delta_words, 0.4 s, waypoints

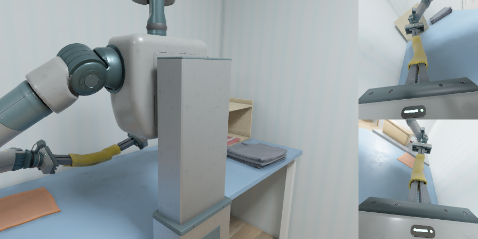R -326 429 1198, -76 30 -58, -65 -39 65, 6. L -457 429 1067, 58 31 75, 64 39 -66, 5. Base. Camera 563, 0 22 98, 100 -1 0

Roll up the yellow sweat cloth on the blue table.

R right 12 down 20 away 1 tipnear 15 tipright 12 close 1 L right 11 down 20 tipnear 12 tipright 15 close 1 B500500500
